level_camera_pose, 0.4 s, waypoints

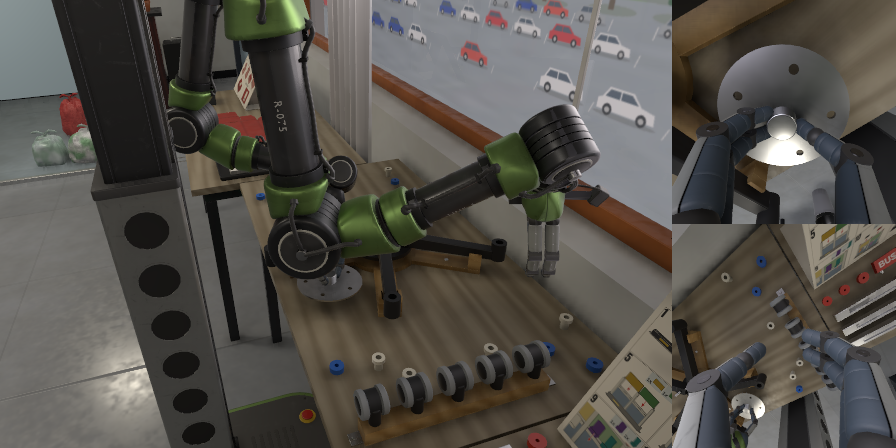R 302 448 652, 11 99 4, -20 6 -98, 40, tips 0 -29 145, 12 28 147, -12 28 146. L -37 680 937, 0 100 -1, -46 -1 -89, 21, tips 0 19 144, 12 -20 146, -12 -18 146. Base. Camera 740, -2 50 86, 100 3 0
R575612413511599504480506402040t500500500i500500500m500500500 L491670484500600499454499411021t500500500i500500500m500500500 B500500500

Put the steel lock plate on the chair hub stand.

R575612413511599504480506402039i500501500 L498658492500600503490503401006t500468482i500527488m500528487
